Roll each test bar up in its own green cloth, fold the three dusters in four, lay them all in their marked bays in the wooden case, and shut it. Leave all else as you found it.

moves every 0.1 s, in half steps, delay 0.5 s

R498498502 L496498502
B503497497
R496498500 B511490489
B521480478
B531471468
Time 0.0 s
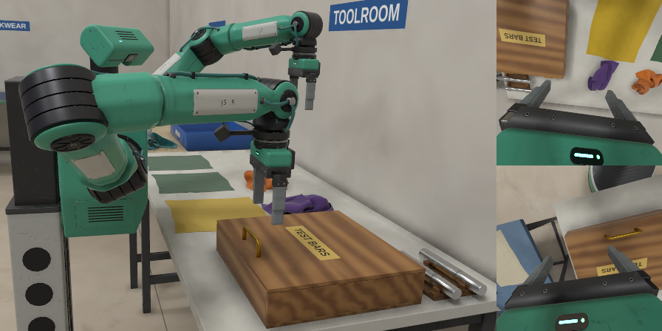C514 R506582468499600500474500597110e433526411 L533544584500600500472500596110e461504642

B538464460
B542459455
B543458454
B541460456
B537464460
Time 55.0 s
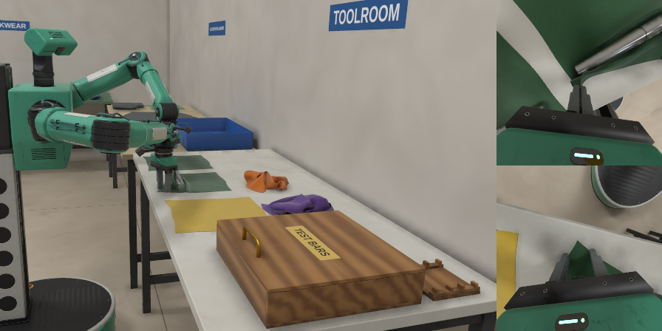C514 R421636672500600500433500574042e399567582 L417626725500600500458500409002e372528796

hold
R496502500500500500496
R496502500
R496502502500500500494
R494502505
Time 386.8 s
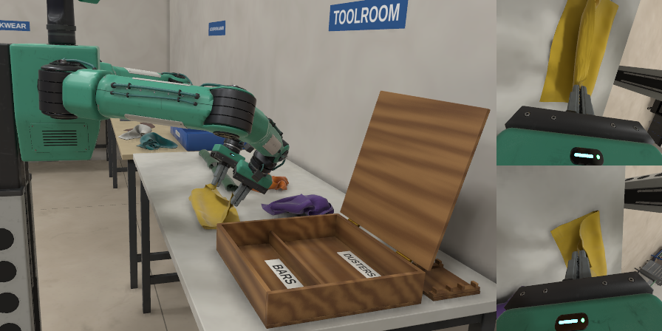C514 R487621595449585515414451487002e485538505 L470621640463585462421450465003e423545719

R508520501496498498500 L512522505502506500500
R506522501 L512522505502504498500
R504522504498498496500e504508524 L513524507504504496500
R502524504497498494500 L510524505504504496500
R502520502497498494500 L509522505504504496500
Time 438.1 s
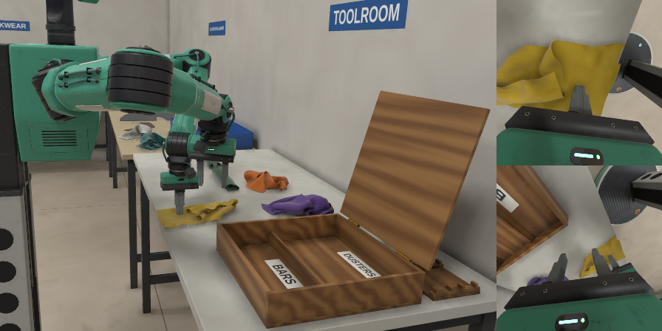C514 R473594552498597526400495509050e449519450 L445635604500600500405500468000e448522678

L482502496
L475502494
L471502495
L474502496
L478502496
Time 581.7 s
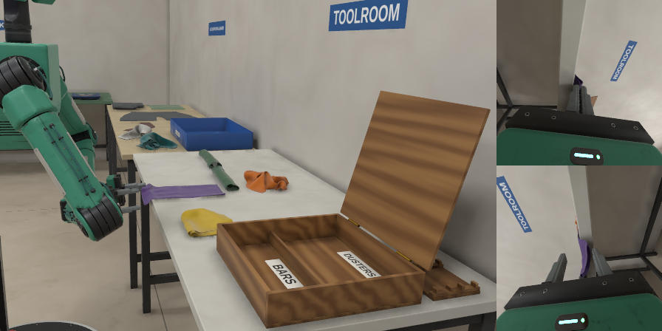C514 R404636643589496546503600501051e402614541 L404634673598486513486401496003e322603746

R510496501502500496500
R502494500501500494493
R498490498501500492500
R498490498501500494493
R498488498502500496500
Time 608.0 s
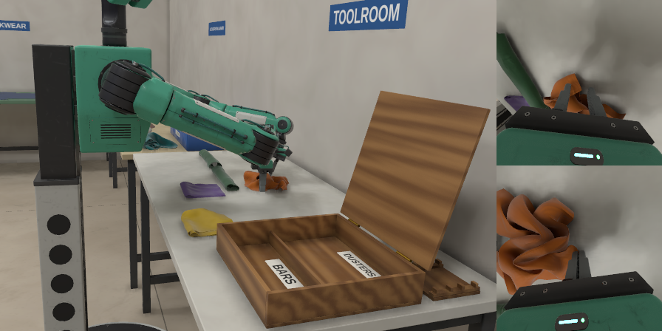C514 R512636681499600504517504401002e503572586 L515632720464592486593534484033e443568748

L498498498
hold
hold
hold
L498500498504504496500
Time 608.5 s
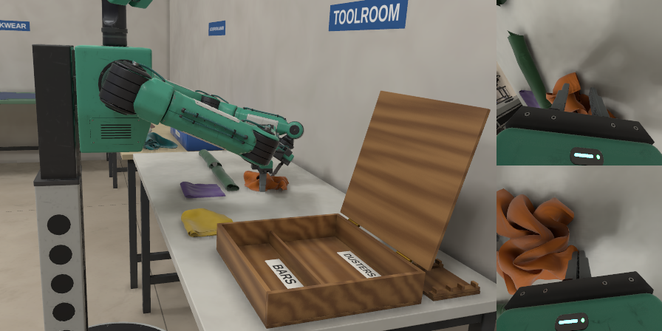C514 R512636681499600504517504401002e503572586 L516632719447585492585551484040e454566738

L496502498507508491500e497494508
L494504499511510489500
L494504499511512489500
L492504497509510491500
L490502497507508493500
L490500497
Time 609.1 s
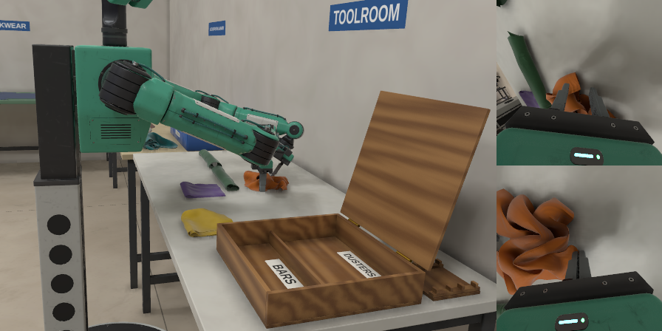C514 R512636681499600504517504401002e503572586 L516632719448585493585550483040e454566738

L488498499
L488498499
L486498501
L486498501
L486496501500500500497
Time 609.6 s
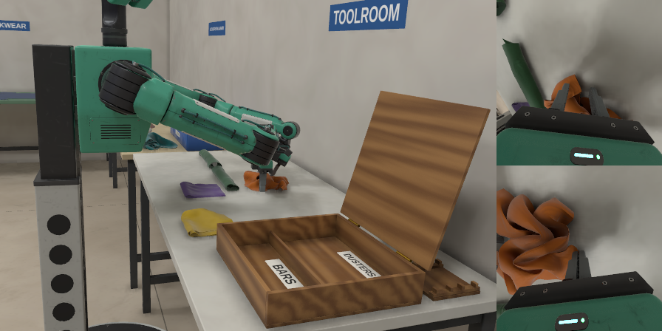C514 R512636681499600504517504401002e503572586 L514634719456590505587544479040e450565743

L488498501500500500497
L488498501500500500497
L488496501
L490496501500500500496
L492496501
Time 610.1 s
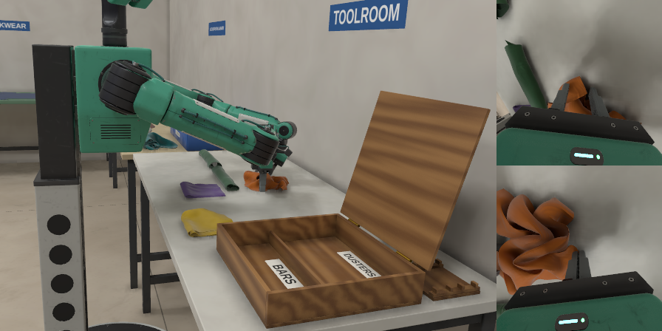C514 R512636681499600504517504401002e503572586 L511634720456590506587544479040e448566745

L492494499
hold
hold
hold
L500500496497500494497
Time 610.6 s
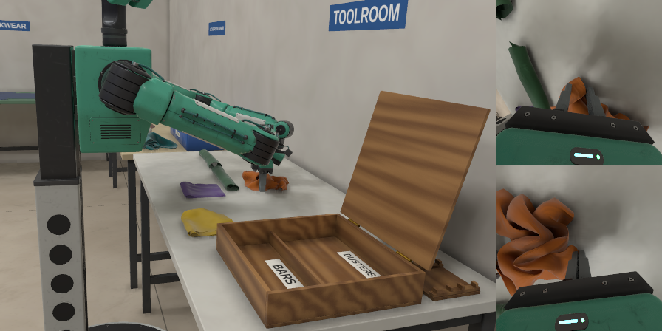C514 R512636681499600504517504401002e503572586 L508633721456590506587544479030e445566747

L498502496495498490492
L498504498493498487500
L498506498491498485497
L500504496491498487500
L500502498495498490500
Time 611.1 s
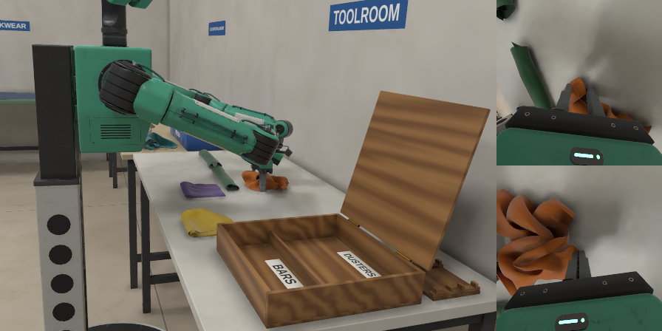C514 R512636681499600504517504401002e503572586 L508633721456590506587544479030e445566748

L498500498497500494500
L498498498
hold
L500498498500500500496
hold
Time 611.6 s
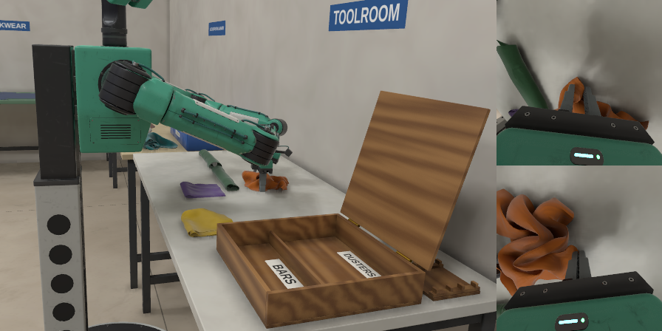C514 R511636681499600504517504401002e503572586 L507634721467594499592532478019e439567752

hold
hold
L498500496500500500496
hold
L500498496
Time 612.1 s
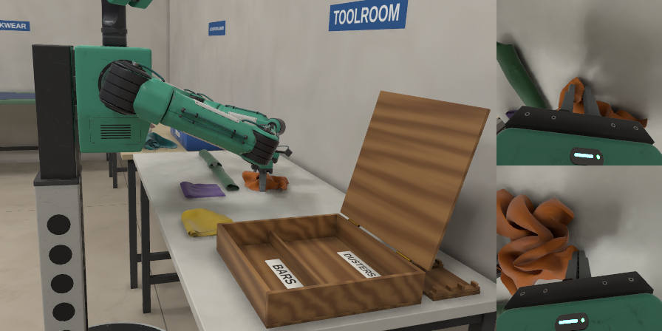C514 R512636681499600504517504401002e503572586 L507635721469595498593529477015e438567753

hold
L500498498500500500497
hold
L500498498502500500503
L500498496502500500497
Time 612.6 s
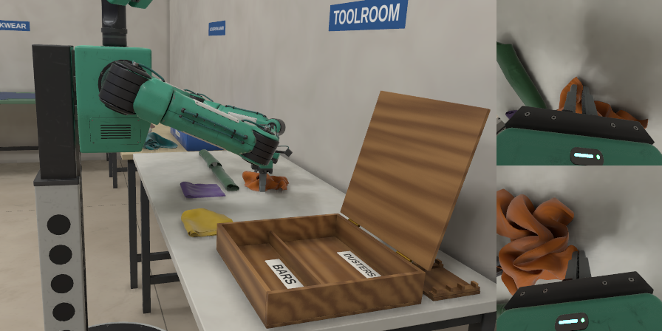C514 R511636681499600504517504401002e503572586 L507635720469595497593529477011e437567753

L500498496500500500497
hold
L498500498500500500504
L498500498500500500495
hold
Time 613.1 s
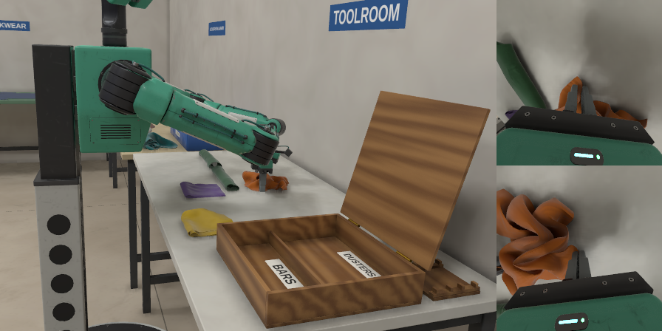C514 R511636681499600504517504401002e503572586 L508635720469595498593530478009e438567753

L500498496
hold
L500498498
hold
hold
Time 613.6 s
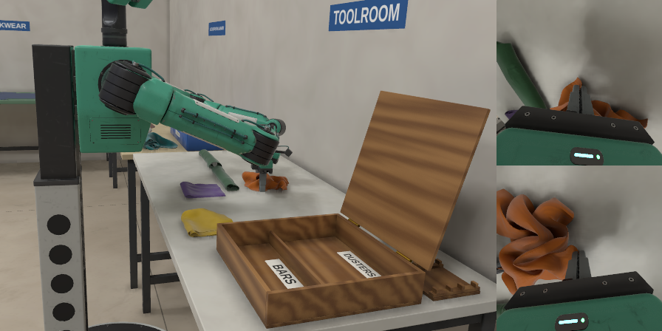C514 R511636681499600504517504401002e503572586 L508635720469595498593530477002e438567753

R500486496 L500480500495498494500
R501466494502500500500 L502462500491494491500e484482520
R503448494506502501500 L502448502487490487500
R503440490506502501500e517472482 L500440500487488485500
R507432483506506501500 L500436502491484485500
R508430479506510501500 L500432504495478486500
R514426473508514503500 L499428506495474488500
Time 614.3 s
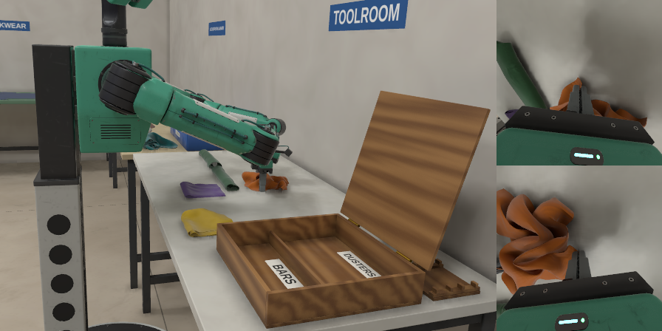C514 R512635681499600503517504401002e504572586 L508634720470595496593528478002e437567754

R519422470510516505500 L499426506495474488500
R523422466510518505500 L500428504497474488500
R523422468509516505500 L500428502497474488500
R531418469507512505500 L500430496497472492500
R540414470503510506500 L499432492499470494500
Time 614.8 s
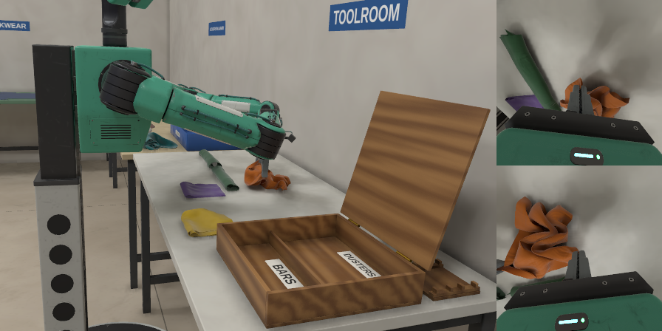C514 R513620678498600509512509401002e508566580 L509618721484598485598514489002e429561761

R548414472501510508500 L499432486502468496500
R552416473501508508500 L498434482502468496500e504476504
R548428478503506506500 L500436480502468496500e504474504
R539444482502504504500 L498442480500472496500
R519468488 L498452482500476496500
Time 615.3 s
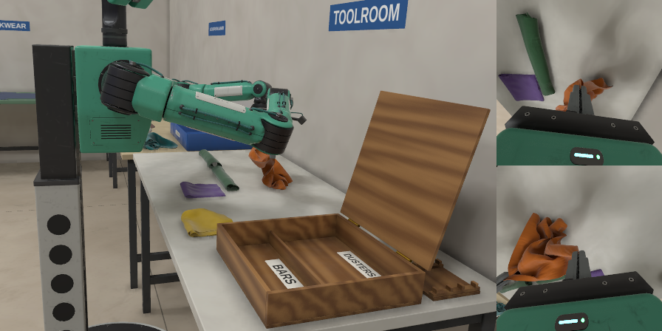C514 R520599670496598517497517402002e512559569 L509599722499598479599504514002e423556766

L499464486500482498500
L497480492
R500500498 L498492496500498500500
hold
R498498498500502500500
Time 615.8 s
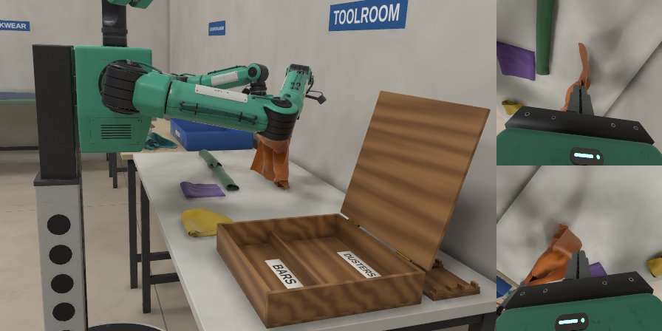C514 R533579664491598519490518402002e514549567 L509583719509598482591500541002e422550768

hold
R498498496
hold
hold
hold
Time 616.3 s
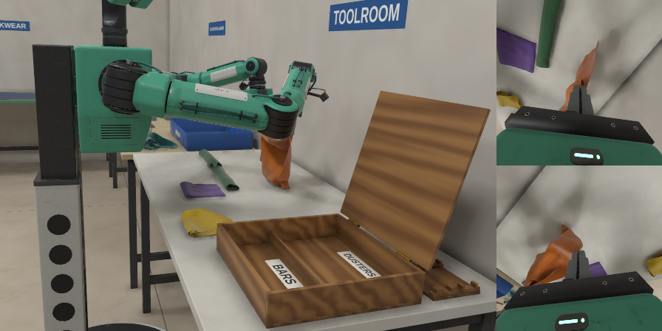C514 R534578664491598519490518402002e514548567 L509578717511598482587499549002e423548768

hold
hold
hold
hold
hold
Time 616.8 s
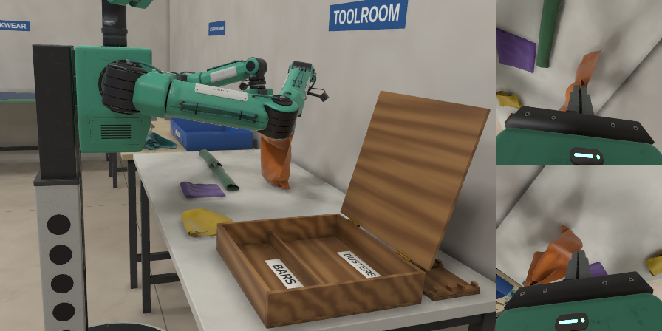C514 R534578664491598519489518402002e514548567 L509578717511598482587499549002e423548768

hold
hold
hold
hold
hold
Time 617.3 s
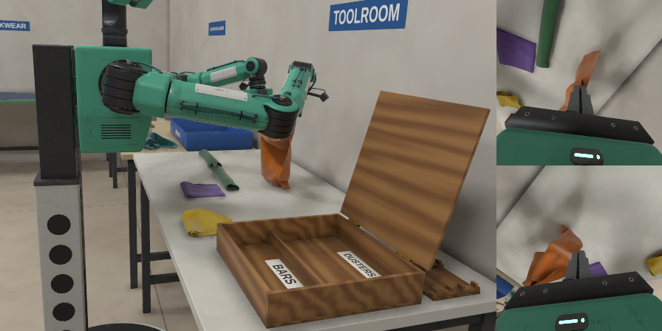C514 R534578664491598519489518402002e514548567 L509578717511598482587499548002e423548768

hold
hold
hold
hold
hold
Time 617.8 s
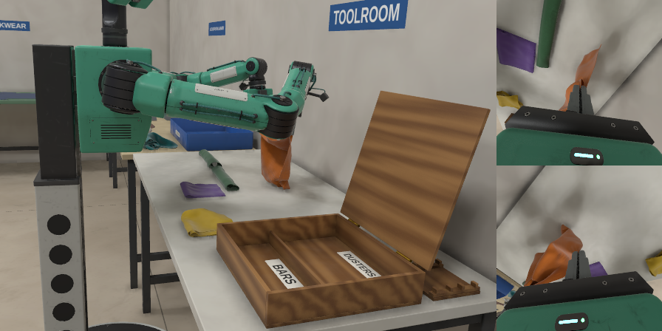C514 R534578664491598519489518402002e514548567 L509578717511598482587499548002e423548768

hold
hold
hold
hold
hold
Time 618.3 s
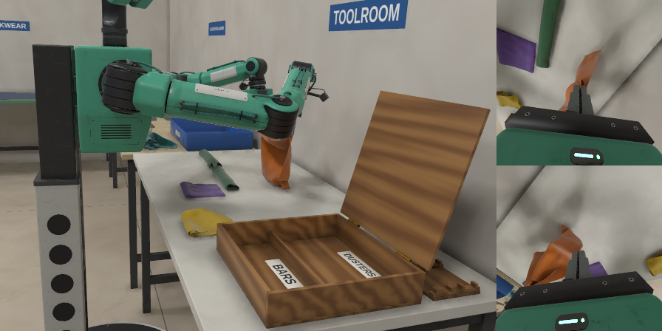C514 R534578664491598519489518402002e514548567 L509578717511598482587499548002e423548768

hold
hold
R511480491498496500500 L495486486502490500500
R524458482496494502500 L492472475502482500500
R534442477496494502500 L489460467500476498500
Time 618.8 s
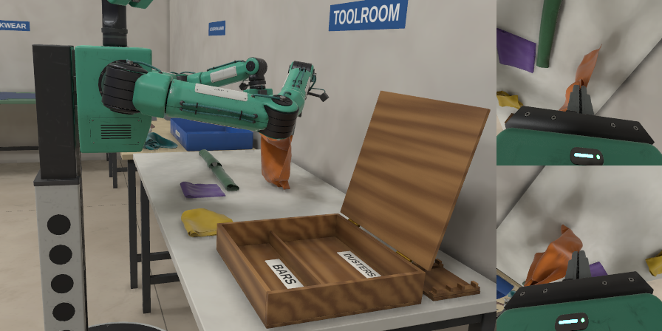C514 R534578664491598519489518402002e514548567 L509578717511598482587499548002e423548768

R536440475494492503500 L487456463500472500500
R536444481492490503500 L484454459500470500500
R533452487492490503500 L482454455500468500500
R530464495494490501500 L482458453498466500500
R526472502496490496500 L481464449498466500500
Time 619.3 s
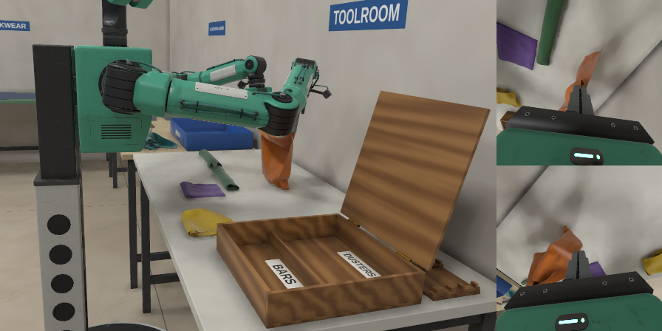C514 R537574663490598517491516402002e515545567 L509575715512598484584498554002e424547767

R525478506496488496500 L479472446500466500500
R525480508496488496500 L477476440500464498500
R521482508496488496500 L474478432500462498500e531476485
R517484509495488494500 L470480428498462498500e531454483
R513488509497488494500 L469482426498460498500e538462477
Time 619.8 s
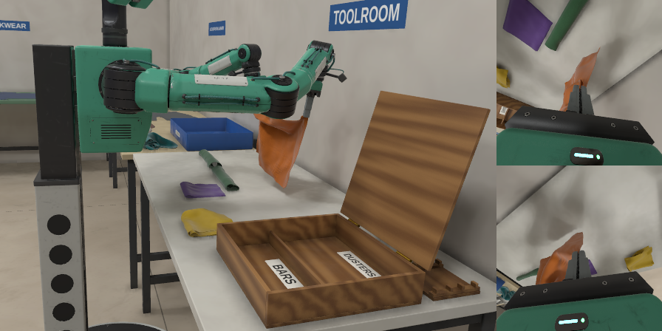C514 R547561659486599510499510401002e515535573 L505564704517598488565498576002e428543766

R505492510498490496500e491480529 L469484424498460496500e544460474
R497498514496490496500 L472488428500462498500e542456470
R490498521495490494500 L472490432500464498500e541454466
R480506528495490494500 L470498436498466500500e535456469
R477506532497492494500 L473502440496466500500e533460467
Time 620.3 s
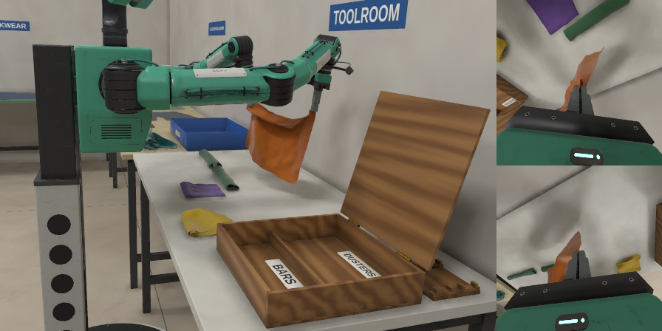C514 R553556662489599505511506401002e513528582 L499558688522597494536498593002e436537762

R481504530498494496500 L475504444496468500500e535474465
R484504524498494496500 L475506446496470500500e537486461
R491500511 L480504454498474500500e527476469
R494498503 L485502463498480500500e516464474
L490500479498488500500e505476490
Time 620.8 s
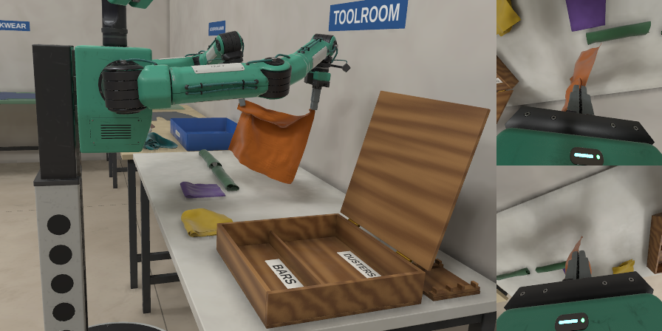C514 R552556667492600500520502402002e511524589 L492556670524597502503497600002e447525753

hold
hold
hold
hold
hold
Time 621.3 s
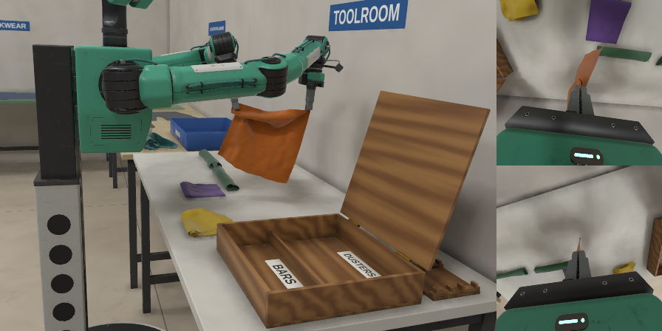C514 R550557673495600498524500403002e509524594 L486557658524597506477500597002e454516744

hold
R496498496
hold
hold
hold
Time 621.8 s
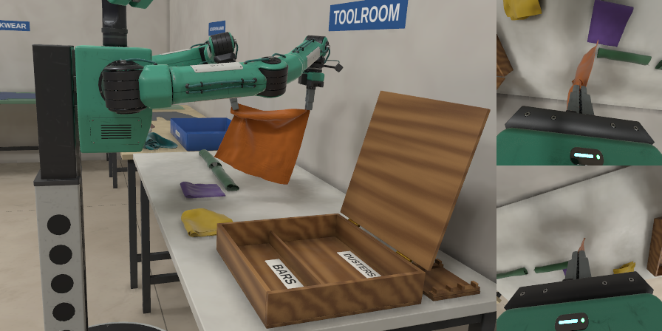C514 R549557673495600498524500403002e509524594 L486557657523597505475501597002e454515744

hold
hold
hold
hold
hold
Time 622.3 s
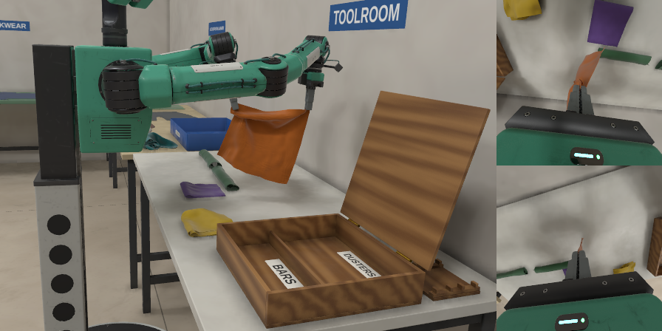C514 R549557673495600498524500403002e509524593 L486557657523597505476501597002e454515744

hold
hold
hold
hold
hold
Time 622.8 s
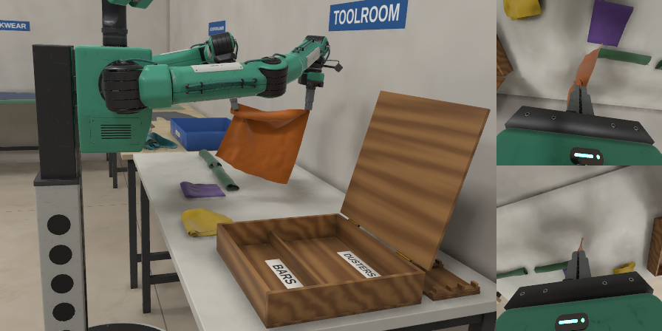C514 R549557673495600498524500403002e509524593 L486557657523597505476501597002e454515744

hold
hold
hold
hold
hold
